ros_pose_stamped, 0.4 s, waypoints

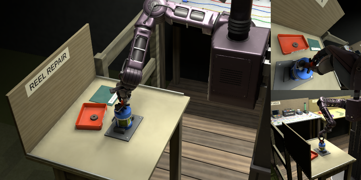R 474 -10 131, -1 1 -100, 71 -70 -1, 9, tips 9 29 104, 20 50 105, 5 51 105, -9 33 52, -18 33 48. Base. Camera -99 1067 1075, 35 -73 -59, -92 -39 -6
pose: {position: {x: 0.4736, y: -0.0099, z: 0.1308}, orientation: {x: -0.923, y: -0.385, z: 0.002, w: 0.004}}
gripper: {position: 0.0093}
thumb: {thumb_x: 0.0094, thumb_y: 0.0287, thumb_z: 0.1040}
index: {index_x: 0.0199, index_y: 0.0502, index_z: 0.1052}
middle: {middle_x: 0.0049, middle_y: 0.0510, middle_z: 0.1052}
ring: {ring_x: -0.0086, ring_y: 0.0334, ring_z: 0.0525}
little: {little_x: -0.0176, little_y: 0.0328, little_z: 0.0475}
base: {forward: 0.0000, left: 0.0000, turn_left: 0.000}

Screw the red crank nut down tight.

pose: {position: {x: 0.4729, y: -0.0103, z: 0.1318}, orientation: {x: -0.961, y: -0.278, z: 0.002, w: 0.000}}
gripper: {position: 0.0000}
thumb: {thumb_x: 0.0164, thumb_y: 0.0447, thumb_z: 0.0990}
index: {index_x: 0.0189, index_y: 0.0416, index_z: 0.1024}
middle: {middle_x: 0.0045, middle_y: 0.0435, middle_z: 0.1022}
ring: {ring_x: -0.0085, ring_y: 0.0333, ring_z: 0.0497}
little: {little_x: -0.0174, little_y: 0.0328, little_z: 0.0447}
base: {forward: 0.0006, left: 0.0000, turn_left: 0.001}
